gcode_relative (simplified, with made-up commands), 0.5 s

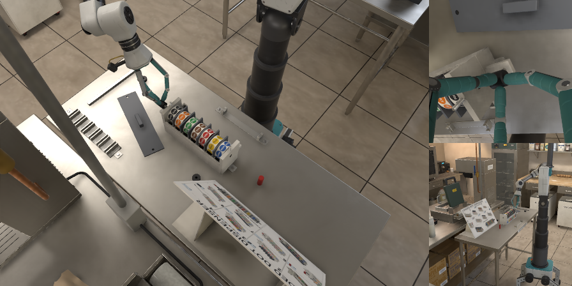R 349 -250 95, 9 39 -92, -91 -33 -23, 10, tips 0 -12 198, 10 6 198, -9 5 198. Base. Camera 842 220 998, -43 -23 -88, -49 87 1

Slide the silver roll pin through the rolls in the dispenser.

G91 G1 X-4.9 Y-5.2 Z2.3 A5.0 B-11.5 C16.4 S14.3
M100 (thumb) 0.0 -2.8 1.4
M100 (index) 2.5 1.5 1.5
M100 (middle) -4.3 2.9 1.3
